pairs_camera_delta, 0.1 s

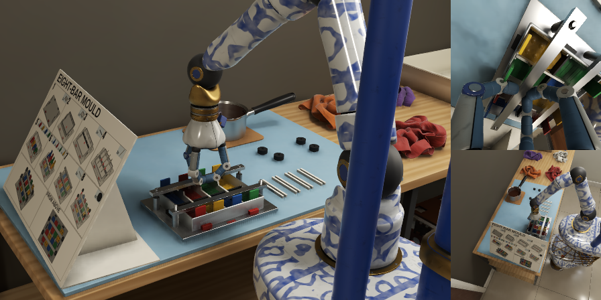R -49 71 1393, -3 94 35, 59 30 -75, 10, tips 0 -21 133, 4 7 132, -8 7 131. Base. Camera 701, 4 -91 -41

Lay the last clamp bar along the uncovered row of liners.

position x=+0 y=+6 z=+3 rotation rx=-0.1 ry=+0.0 rz=+0.0 grip=-2 thumb thumb_x=+0 thumb_y=-1 thumb_z=+0 middle middle_x=+0 middle_y=+0 middle_z=+0 | base forward=+0 left=+0 turn_left=+0.0
